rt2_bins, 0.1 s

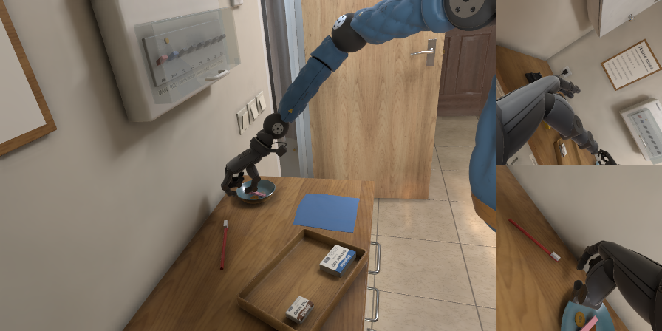R 382 -653 938, 16 1 -99, 95 -27 15, 10, tips 17 28 108, 26 65 109, 6 43 75, -13 40 66. L 425 47 1152, 1 -99 11, -99 1 13, 96, tips 17 13 122, 29 -106 124, 6 -107 125, -18 -107 121. Camera 642 151 1436, -31 -84 -44, -90 41 -15

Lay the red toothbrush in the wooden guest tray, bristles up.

0 130 130 128 131 128 126 228 128 128 128 128 128 128 128 128 128 128 128 128 128 128 128 128 128 128 0 128 128 128 128 128 128 128 128 128 128 128 128
